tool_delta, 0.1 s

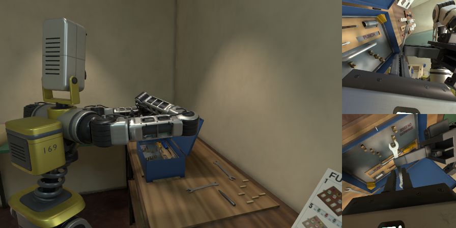R -81 319 1025, 24 85 47, -15 -44 88, 16. L -103 341 1040, 27 39 -88, -37 -80 -47, 3. Base. Camera 549, 0 22 98, 100 -2 0

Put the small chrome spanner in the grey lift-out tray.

R488479476505503496500 L500501500500500500497 B500500500
